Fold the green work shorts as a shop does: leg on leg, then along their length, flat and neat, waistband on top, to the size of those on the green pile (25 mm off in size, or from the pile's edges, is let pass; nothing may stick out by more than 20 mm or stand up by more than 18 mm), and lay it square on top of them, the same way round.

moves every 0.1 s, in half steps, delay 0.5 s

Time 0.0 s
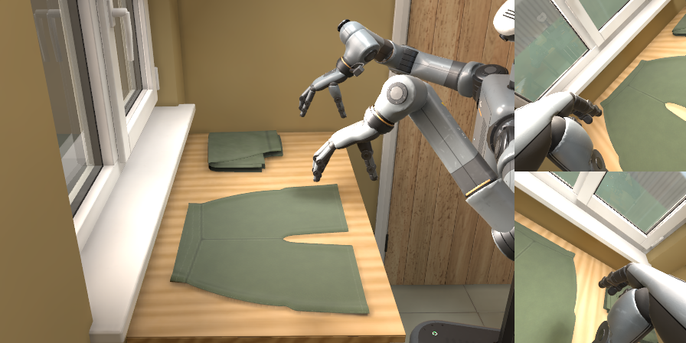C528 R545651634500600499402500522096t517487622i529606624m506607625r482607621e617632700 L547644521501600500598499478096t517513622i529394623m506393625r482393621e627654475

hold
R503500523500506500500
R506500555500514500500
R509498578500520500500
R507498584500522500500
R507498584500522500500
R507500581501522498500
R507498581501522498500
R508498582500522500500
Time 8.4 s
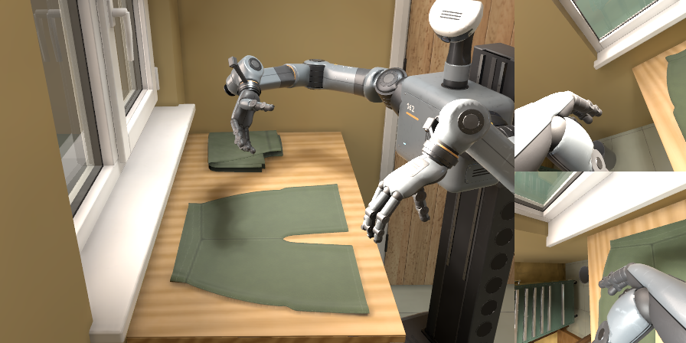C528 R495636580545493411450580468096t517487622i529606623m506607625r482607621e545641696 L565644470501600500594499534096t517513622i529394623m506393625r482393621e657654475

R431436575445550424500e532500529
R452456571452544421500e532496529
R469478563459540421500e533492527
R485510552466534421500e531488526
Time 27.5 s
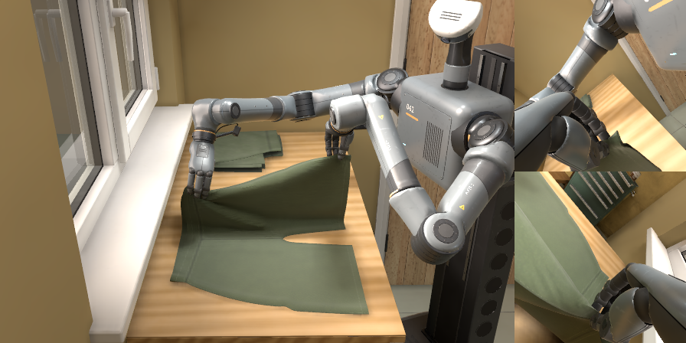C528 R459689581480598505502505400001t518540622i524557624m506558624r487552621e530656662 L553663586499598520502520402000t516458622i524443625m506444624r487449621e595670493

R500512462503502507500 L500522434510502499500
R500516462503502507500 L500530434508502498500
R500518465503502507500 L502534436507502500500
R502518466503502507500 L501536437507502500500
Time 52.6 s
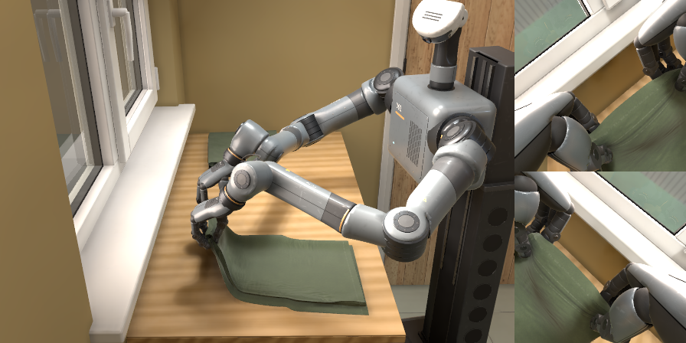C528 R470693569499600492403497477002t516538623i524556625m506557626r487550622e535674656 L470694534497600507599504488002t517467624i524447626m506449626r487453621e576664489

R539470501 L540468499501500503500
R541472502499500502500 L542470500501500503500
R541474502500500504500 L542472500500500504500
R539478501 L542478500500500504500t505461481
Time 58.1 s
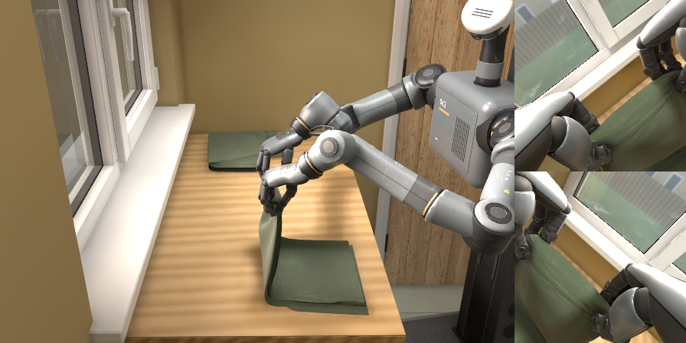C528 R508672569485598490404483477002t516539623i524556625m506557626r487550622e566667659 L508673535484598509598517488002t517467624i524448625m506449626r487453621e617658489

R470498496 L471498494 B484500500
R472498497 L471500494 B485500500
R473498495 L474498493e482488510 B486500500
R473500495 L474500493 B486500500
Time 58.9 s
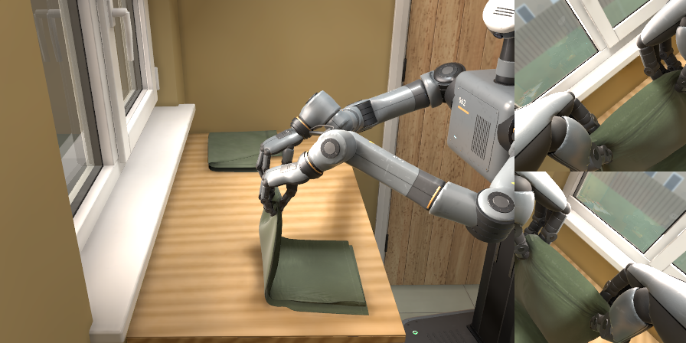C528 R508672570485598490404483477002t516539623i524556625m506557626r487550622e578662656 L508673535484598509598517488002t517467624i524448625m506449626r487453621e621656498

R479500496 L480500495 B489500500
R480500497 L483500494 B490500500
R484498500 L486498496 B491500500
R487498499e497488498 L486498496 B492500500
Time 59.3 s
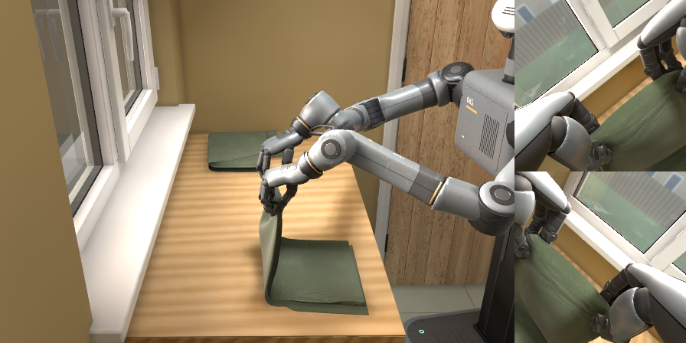C528 R508672569485598490404483477002t516539623i524556625m506557626r487550622e583660654 L508673535484598509598517488002t517467624i524448625m506449626r487453621e623654502

R487500499 L486500496 B493500500
R488500500 L488498497 B494500500
R491500499 L490498496 B495500500
R493498500 L494500499 B496500500
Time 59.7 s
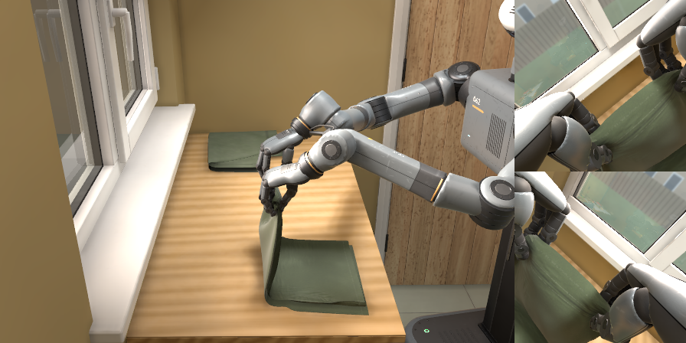C528 R508672569485598490404483477002t516539623i524556625m506557626r487550622e587658653 L509673535484598509598517488002t517467624i524448625m506449626r487453621e624653506

R495498501 L496500500 B497500500
R497500501 L497498498
R497500501 B499500500
hold
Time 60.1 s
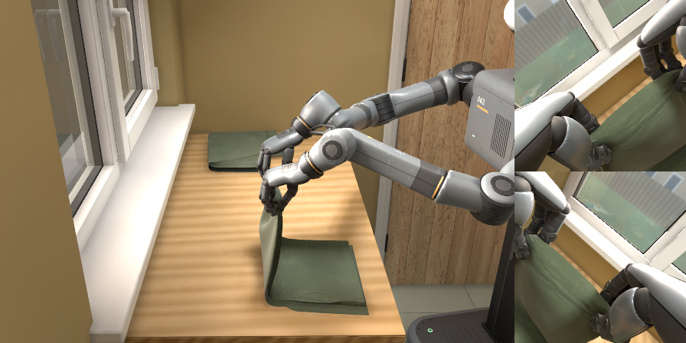C528 R508672569485598490404483477002t517539623i524556625m506557626r487550622e589656652 L509673535484598509598517488002t517467624i524448625m506449626r487453621e625653508

L501500498
hold
hold
R500500500 L500500500
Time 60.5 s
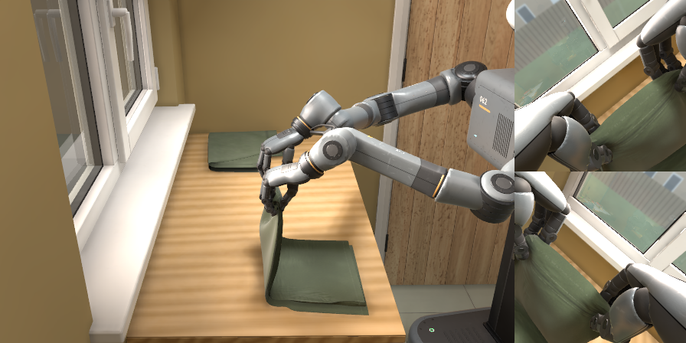C528 R508672569485598490404483477002t516539623i524556625m506557626r487550622e590656651 L509673535484598509598517488002t517467624i524448625m506449626r487453621e625652509

R503500499 L503500499
R515500502499500502500 L514500499501500503500
R527502502498500503500 L528500501
R534504502500502504500 L535502500500500504500
R537504501500502504500 L538504500500500504500
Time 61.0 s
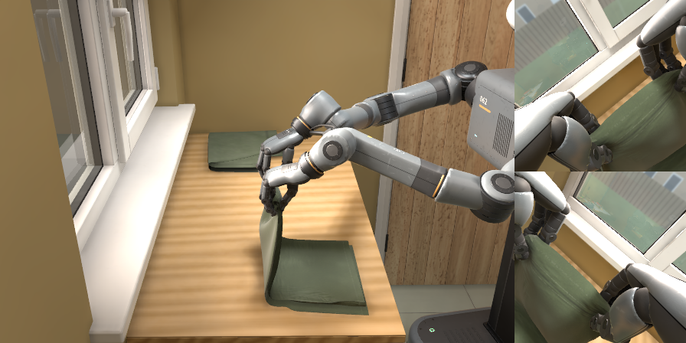C528 R508672569485598490404483477002t516539623i524556625m506557626r487550622e590656651 L509673535484598509598517488002t517467624i524448625m506449626r487453621e625652509

R537508501 L538508500501500505500
R537510501500500504500 L538508500
R538512502499502506500 L538510500501500503500
R541512502 L539510501501502505500
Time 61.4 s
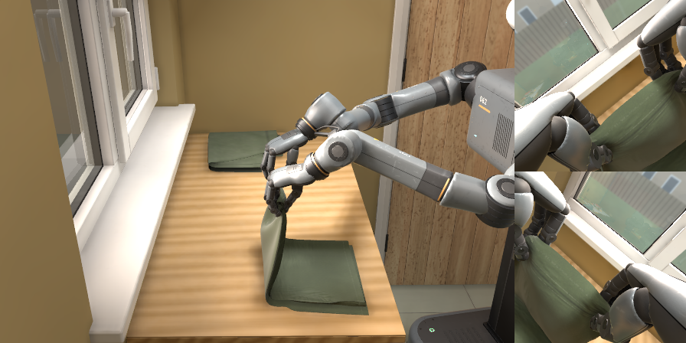C528 R513673569483598489404480478002t516539623i524556625m506557626r487550622e590659654 L513673535482598509597519489002t517467624i524448625m506449626r487453621e630655505

R539512501500500504500 L540512499501502505500
R539514501499500506500 L540514499501500505500
R539518501499502506500 L539516501501500505500
R538520502500502504500e508518517 L538520500500500507500
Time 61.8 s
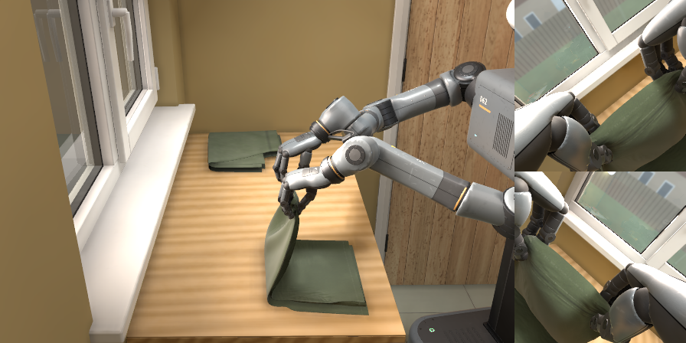C528 R521675569479597488405477479001t516539623i524556625m506557626r487550622e592665658 L521675535478597509597523489002t517467624i524448626m506449626r487453621e637659499

R538522502499500506500 L539524498500500507500
R538526500499500506500 L539526498501500505500
R537530501499500506500 L538528500501500505500
R537532501499500506500 L536530499500500507500
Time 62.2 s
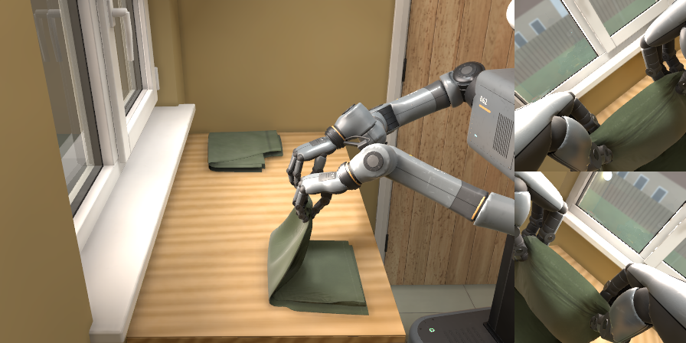C528 R529678569474596487406472480001t516539623i524556625m506557626r487550622e594670662 L530678535474596510596527489002t517467624i524448626m506449626r487453621e646662495

R536530503499502506500 L536532499500500507500e546512490
R537532501501502505500 L536532499501500505500
R535532500501500505500 L535532500501500505500
R532530501499500506500 L533530499500500507500
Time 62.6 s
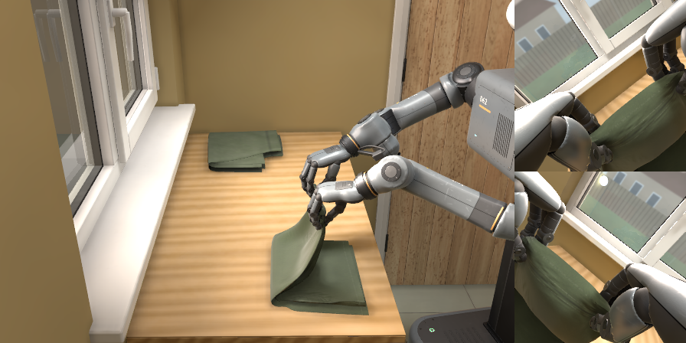C528 R537683569470594486407467481001t516539622i524557625m506557626r487550622e597675665 L538684534469594511594532489002t517467624i524448626m506449626r487453621e656666491

R532530501499500506500 L532530498
R531530503500502504500 L531530500500500504500
R529530502500502504500e511514509 L531530500500500507500
R528530501499500506500e510512511 L529530499501500505500
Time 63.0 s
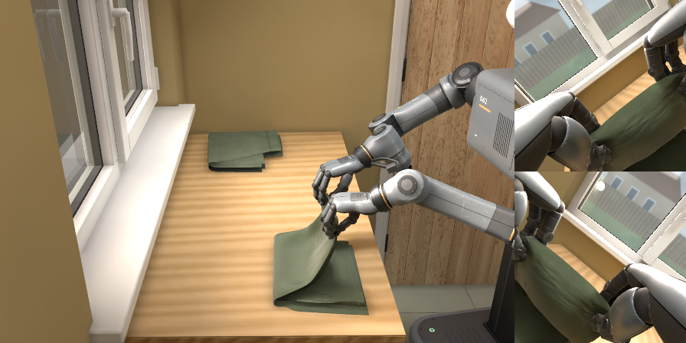C528 R545690570465593486409463482001t516539622i524557625m506557626r487550622e601680667 L545691534464593511592537489002t517467624i524447626m506449626r487453621e666670490

R528528501e511514509 L526530500501500505500
R527528502498500503500e513514506 L524528498500498504500
R525528501500502504500 L524528498500498504500
R522526502500502504500 L523528500500500504500
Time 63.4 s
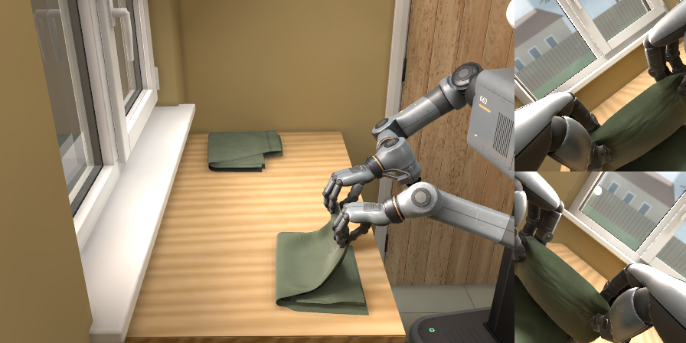C528 R552697570461591486410459483001t516539622i524557625m506557626r487550622e604684669 L552697534460591512590541490002t517467624i524447626m506449626r487453621e675675491

R521526501500500504500 L522526499500500504500
R518524502 L519522500501498503500
R511516502499500502500 L512514500
hold
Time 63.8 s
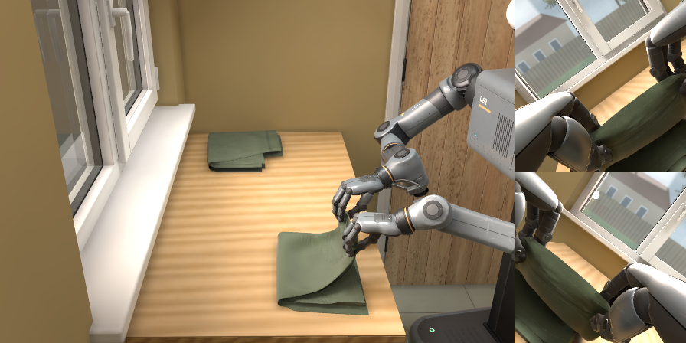C528 R557703570457589485412455484001t516539622i524557625m506557626r487550621e606687671 L557703534456589512589545491002t517467624i524447626m506449626r487453621e683679493

hold
hold
hold
hold
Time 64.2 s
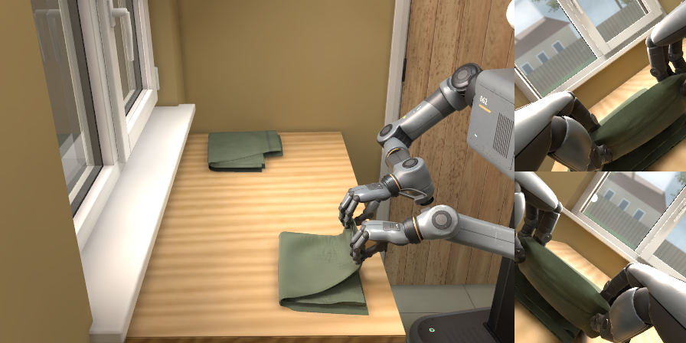C528 R561707570455588485413453484001t516539622i524557625m506557626r487550621e609690671 L561708534454588511588547491002t517467624i524447626m506449626r487453621e688683495

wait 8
R504504500501500503500 L504506500501500503500
R511512502500500504500 L512512500501500505500
R515518502500500504500 L514518499500500507500
R515520502499500506500 L514518499500500507500
R516522500499500506500 L514522499501500505500
R513522501499500506500e503504502 L513522498501500505500
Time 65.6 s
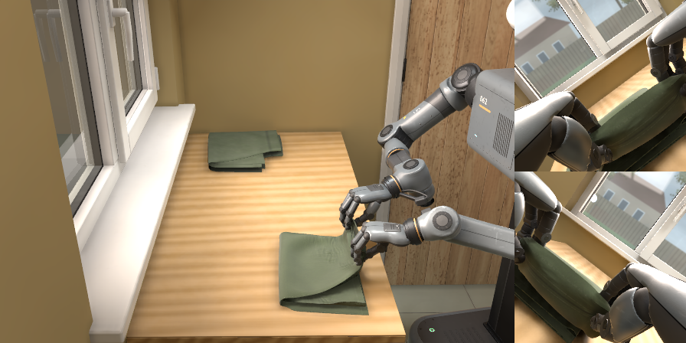C528 R561708570455588484413453485001t516539622i524557625m506557626r487550621e609690671 L561708534454588511588547491002t517467624i524447626m506449626r487453621e689684496

R512520500499500506500 L510520499500500507500
R511518502500500504500 L510518499
L507512500
hold
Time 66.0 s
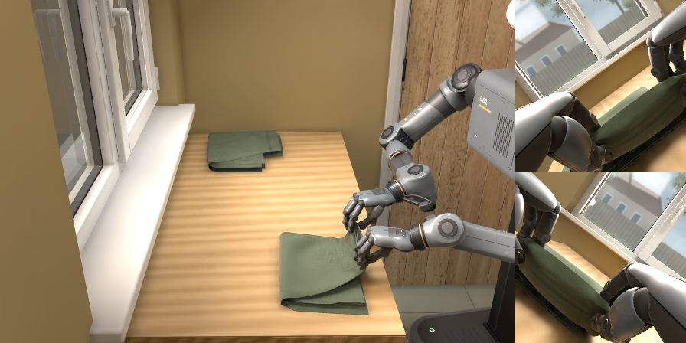C528 R564712570451586484415449485001t516539622i524557625m506557626r487550621e611692672 L564712534450586512586551492002t517466624i524447626m506449626r487453621e694688500

R499500502500500500500
hold
Rt505533483m500486493 Lt505461482i498525488m500514492r500499500
Rt503519491i499490495m500496496r499508501 L500498500t503474490i499511495m500503496r499491501
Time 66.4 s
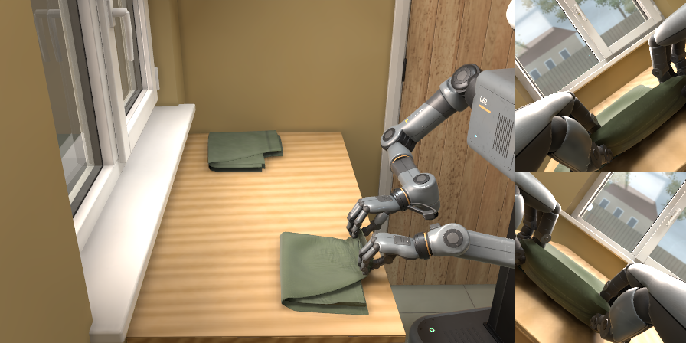C528 R566716570448584483417446485001t516539622i524557625m506558626r487550621e612693672 L566716534447584512584554492002t517466624i524447626m506449626r487453621e698691503

R500500500501500498500t501492500i501511500m500512499r498521502 Lt501502499i501488501m500482500r498476502
R500498500t500471501i502522500m500525499r497531501 L500496500t500524500i503472499m500471499r497469500
R500496500499500497500t500466502i503527500m500524500r498523499 L500496500499502497500t500530500i503470498
R500498500499500497500t500473501m500517500r499511498 L500496500t500527499i502477497m500484498r499489498
R502498501501500498500t500489500i501509500r499508498 L500496500499500497500t500511500i501491499m500491499r499491499
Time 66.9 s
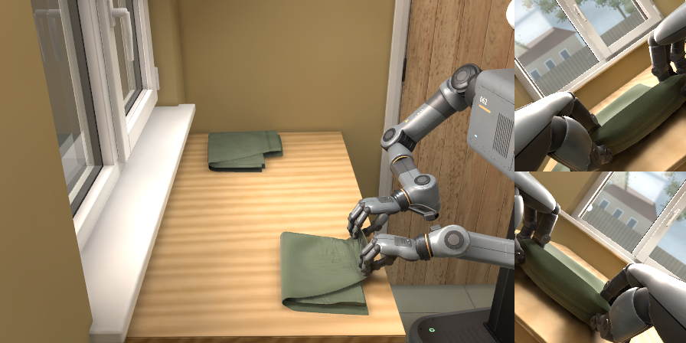C528 R566716570448584483418445485001t516540622i524557625m506558626r487550621e612693672 L567716534447584512584554492002t517466624i524447626m506448626r487452621e698691503

R503500499502500497500t500493500i500502500 L502496501t500501500
R503500499t500494500 L502496501499500497500m500497500
R505500499499500497500t500494500 L504498500i500501500
R507500500500500496500 L506498501499500497500
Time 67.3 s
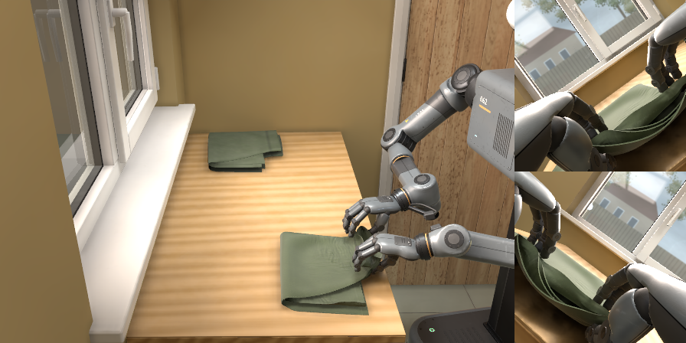C528 R566715570449584484417447485050t517515624i527580625m506582625r485579622e612693672 L567716534448585512584553491051t517487624i527419625m506421625r485422622e697690502

R511500502 L510498499500500496500
R513500501501500498500 L512496500500500496500
R516498500502500497500 L514496499
R516498500500500496500 L517498499499500497500
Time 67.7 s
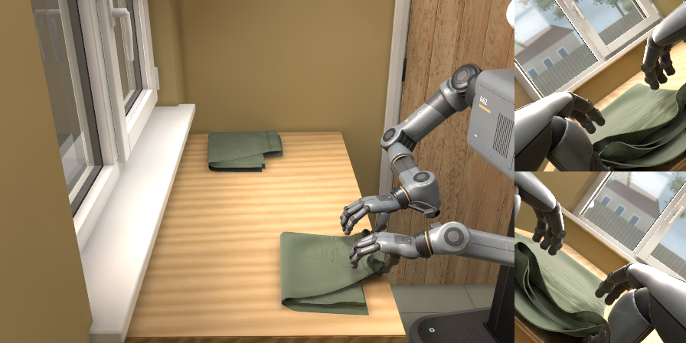C528 R567715570450585484416448485059t517510624i527585625m506585625r484585621e612693672 L567715534450585512585552491061t517492624i527414625m506415625r484415621e697689501

R516498500499500497500 L519496500500500496500
R519496500499500497500t500501500 L518496502500500496500
R521494501500500496500t500502500 L519496500
R522494502t500503500e499500497 L523494497499500497500
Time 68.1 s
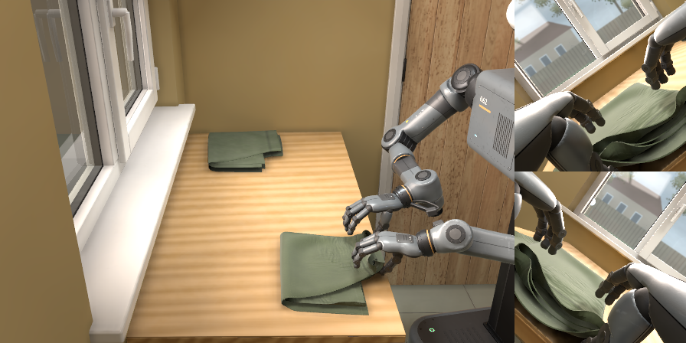C528 R569714570453587485414451485061t517508624i527585625m506586625r484585621e613693672 L569715534452587512587549491061t517492624i527415625m506414624r484415621e699686499

R525492501502500497500 L525492497499500495500
R525492501502500497500 L526492500
R523490500500500496500 L522490499500500496500
R518488502500500496500 L515488498499500495500
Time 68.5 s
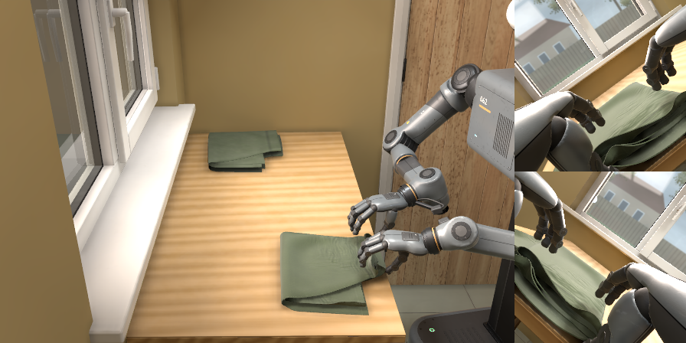C528 R573714570455588485413453485063t517506624i527585625m506586625r484585621e614695672 L573714534454588512588547491061t517492624i527415625m506414624r484415621e702684498

R508486502501500494500 L508488498499500495500
R501484503502500492500 L502486497500500493500
R496480502502502492500 L496478495501500491500
R495474501501502491500 L494474491499500490500e477452469
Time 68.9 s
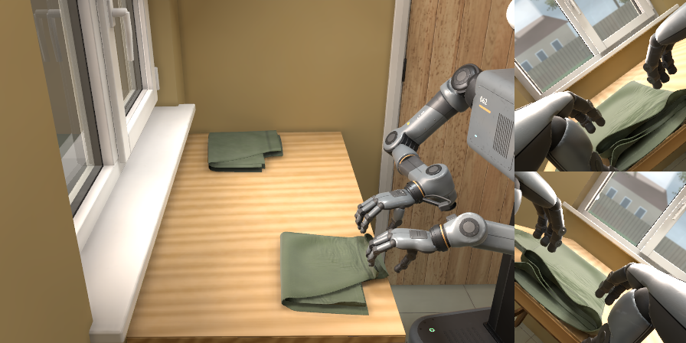C528 R579712570458589485412456484061t517508624i527585625m506586625r484585621e614695671 L579712534457589512589544491061t517492624i527415625m506414624r484415621e706679496

R491470499502502489500 L492470490497500489500
R487466502503502488500 L489466491498498487500
R485462502501502487500 L483462490499498486500
R480458502501502487500e483486482 L480458487499498486500
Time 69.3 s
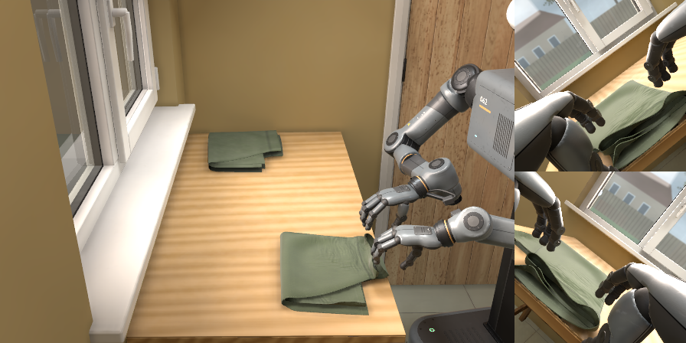C528 R580709571462592486410460484061t517508624i527585625m506586625r484585621e614695670 L580709533461591511591540491061t517492624i527415625m506414624r484415621e704673492

R474456500504502486500 L475456487499498486500
R473456502504504486500 L473456486499500486500
R483472501501502491500 L484472492499500490500
R496490500499500497500 L495490497
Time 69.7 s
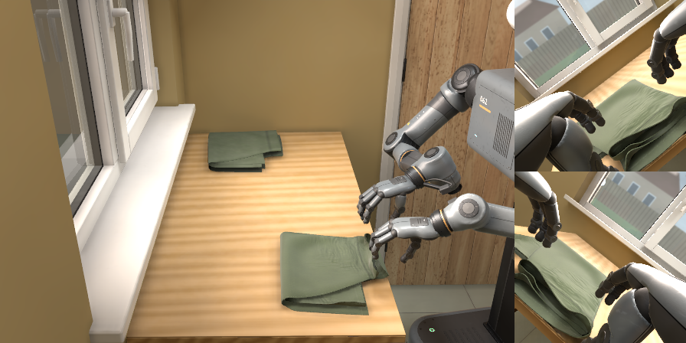C528 R578703571470595488406469485061t517508624i527585625m506586625r484585621e613694667 L578703531469595510594532491061t517492624i527415625m506414624r484415621e697662486

hold
hold
hold
hold
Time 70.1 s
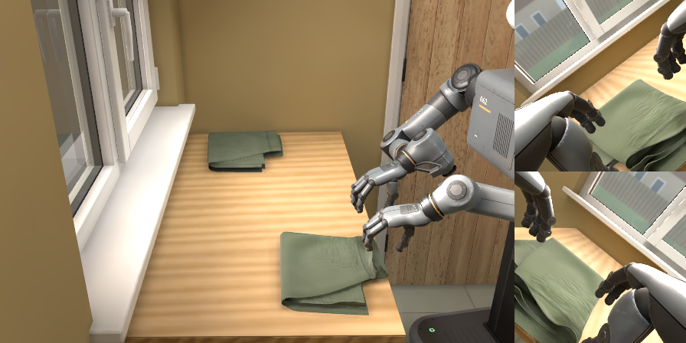C528 R573694572480597490403479486061t517508624i527585625m506586625r484585621e609691662 L573694528480597509597521492061t517492624i527415625m506414624r484415621e688651482

L501500503
R499500502 L501500503
hold
hold
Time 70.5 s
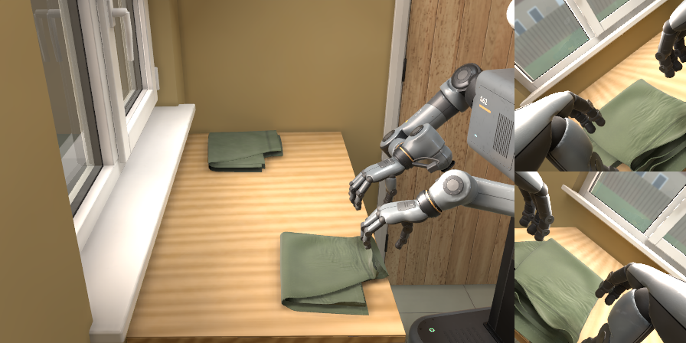C528 R574693572480598490403479486061t517508624i527585625m506586625r484585621e609691662 L573693528480598509598521492061t517492624i527415625m506414624r484415621e688651482

hold
R499514497500500496500 L499514506499500497500
R500528496502500492500 L497528512500500493500
R499534495501500491500 L496536514499500490500
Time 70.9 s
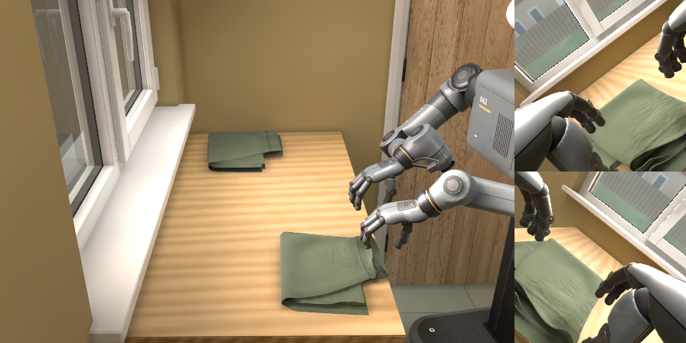C528 R573693572480598490403479486061t517508624i527585625m506586625r484585621e609691662 L573693528480598509598521492061t517492624i527415625m506414624r484415621e688652482

R497534493501500491500 L496538514499498490500
R499534495502500489500 L498536515499498490500
R500534496502500489500 L498536515499498490500
R500534496501500491500e504502500 L499534513498500492500
R499532495500500493500 L497532512500500493500
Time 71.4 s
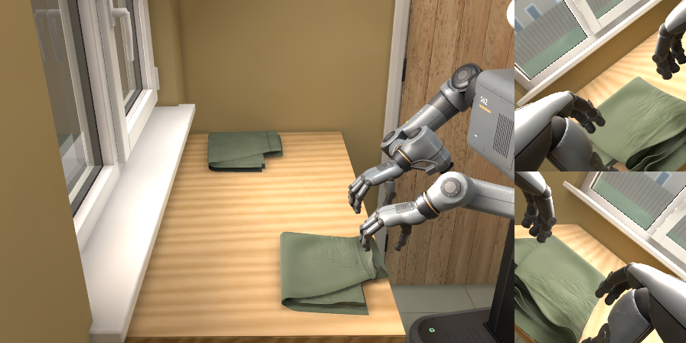C528 R573697571484598491402483486061t517508624i527585625m506586625r484585621e611692662 L573697530484598509598517492061t517492624i527415625m506414624r484415621e685655483

R498528496501500494500 L498530511500500493500
R499526497501500494500 L499528509500500493500
R501522498501500494500 L500522507500498496500
R504518500500500496500 L503518507500498496500
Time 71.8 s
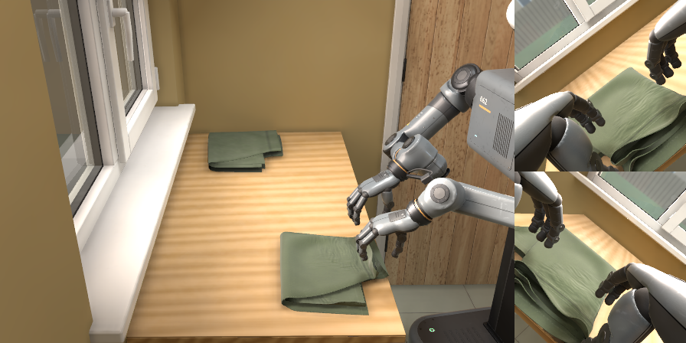C528 R573705570492599492401491486061t517508624i527585625m506586625r484585621e612694662 L573706533491599508599510493061t517492624i527415625m506414624r484415621e681661484

R511516502500500496500 L510514504
R518514502 L515512502499500497500
R523510500499500497500 L521510504499500497500
R526510500 L524510503500500496500
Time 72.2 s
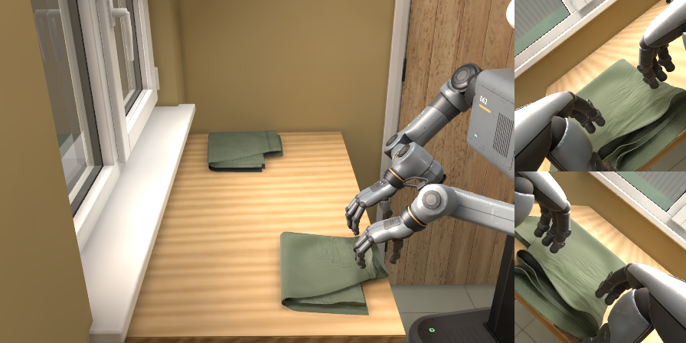C528 R573711569497600493401496486061t517508624i527585625m506586625r484585621e613694661 L573712535496600507600504493061t517492624i527415625m506414624r484415621e678665486

R523510500501500498500 L522508502
R521508501501500498500 L519508500
R519508500 L514510499
R514510499m500499500 L512510500
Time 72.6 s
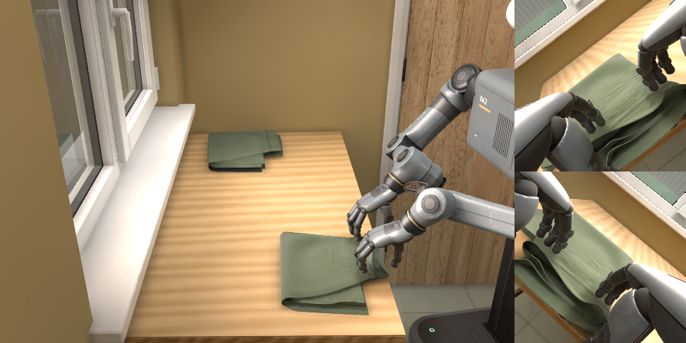C528 R576715569499600493401498486061t517508624i527585625m506586625r484585621e615696662 L575715536499600507600502494061t517492624i527415625m506414624r484415621e680665486

R509512501 L509510501
R507510500 L507508500
R507510500 L506508501m500501500
R506510501 L504508500
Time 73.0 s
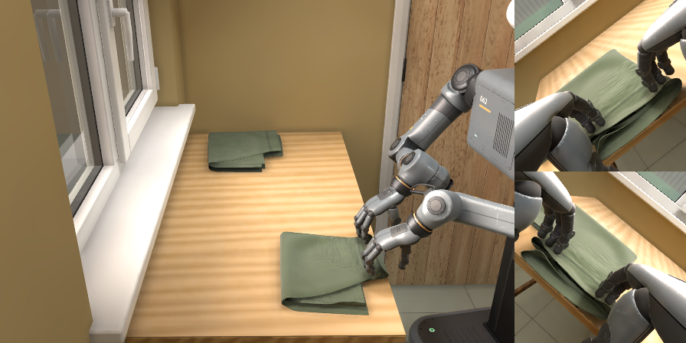C528 R581716569501600493401500486061t517508624i527585625m506586625r484585621e617698662 L580717536500600507600500494061t517492624i527415625m506414624r484415621e683664485

R504510500m500499500
hold
Lm500502500
Ri500499500
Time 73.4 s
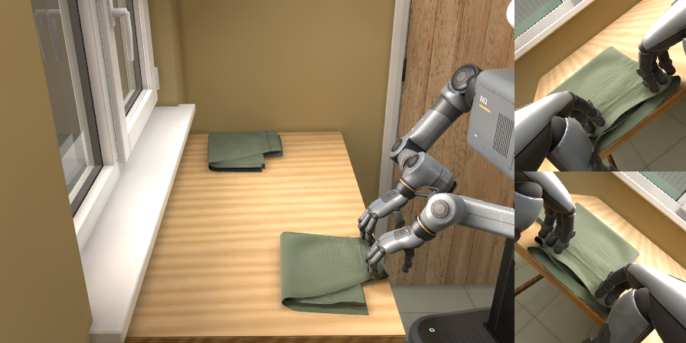C528 R583718569500600493401499486060t517508624i527585625m506585625r484585621e618698662 L582719536500600507600500494061t517492624i527415625m506414624r484415621e684664486

hold
hold
Rm500498500 Lm500503500
hold
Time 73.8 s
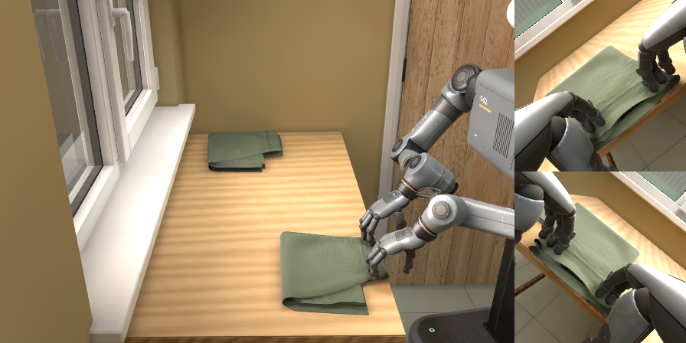C528 R584719569499600493401498486061t517508624i527585625m506586624r484585621e618698663 L582720536500600507600501494061t517492624i527415625m506414624r484415621e685665486

hold
Rm500498501
Li500500501
hold
hold
Rm500497501 Li500501500m500503501
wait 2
Lm500503500
Li500500499
Lm500503499
Ri500499499 Li500499499
Li500499500
hold
Lm500502500
Ri500501501 Lm500501500
R502506501 L500500500
R502494501e493496500 L501490498500500500500
R501482503500500500500 L501476498499500502500
R499470502 L501466498501500503500
R499462502498500503500m500501500 L501462498501500503500m500499500
R501462503500500504500m500502499 L500460496500500504500e505468491
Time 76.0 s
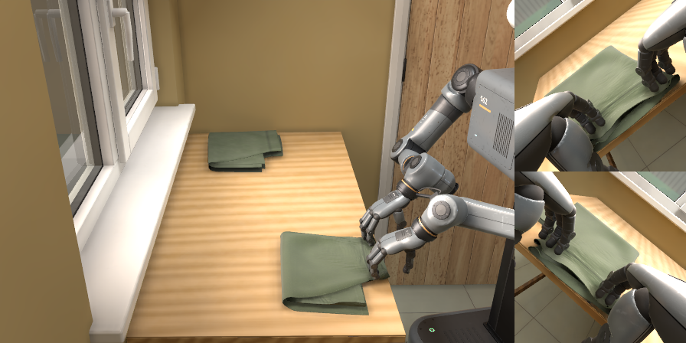C528 R584718569500600493401498486060t517508624i527585625m506585625r484585621e618698663 L582720536500600507600501494060t517492624i527415624m506415624r484415621e685665486

R496462502500500504500 L497462493500500504500
R489462503500500504500 L492464490500500504500
R485466502500500504500 L487464487500500504500
R481468505500500504500 L483466485501500503500
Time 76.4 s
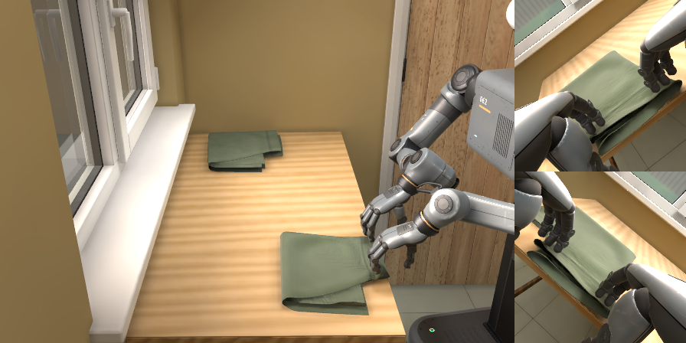C528 R584713569498600492401497486059t517508624i527585625m506583625r484585621e617697662 L582713536498600507600502494060t517492624i527415624m506416624r484415621e686661484

R476468504 L483468482501500503500
R475472503501500503500 L481472481500500504500
R477478503 L482476484500500504500
R486486503499500502500 L489486491
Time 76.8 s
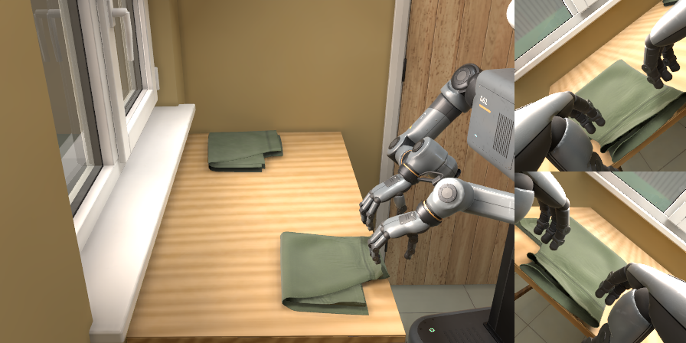C528 R582705570495600492401494486060t517508624i527585625m506585624r484585621e614695661 L580705533495600507600506494060t517492624i527415624m506415624r484415621e686655483

hold
R500500500 L500500500
hold
L500502500
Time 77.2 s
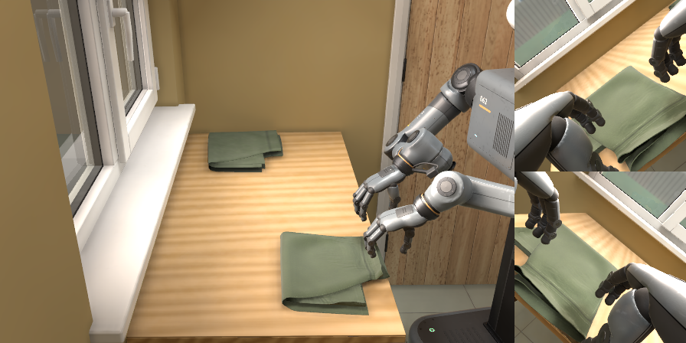C528 R576699571493599492401492486060t517508624i527585625m506585624r484585621e612693660 L576699530492599507599508494060t517492624i527415624m506415624r484415621e685652482

L503512507
L504522512501500498500
L505526515500498496500
L507528516
L507528516499498497500
